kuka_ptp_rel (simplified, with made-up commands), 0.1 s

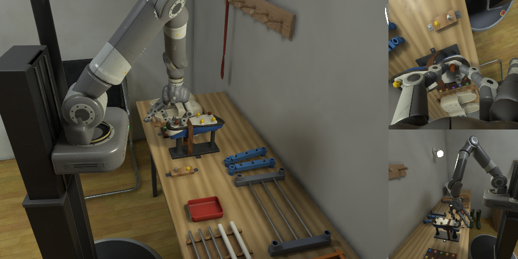R joints -2 36 53 126 -58 47 -92, 342 316 193, 0 0 -100, -98 22 0, 28, tips 0 -26 176, 30 123 158, 0 24 178, -30 122 159. Torso joints 825. Base. Camera 305 -910 937, 8 84 -54, 100 -8 2

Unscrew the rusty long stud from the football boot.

PTP_REL {A1 -1.69, A2 -0.98, A3 -2.05, A4 -0.01, A5 2.20, A6 -1.11, A7 10.47}
GRIP(27.1)
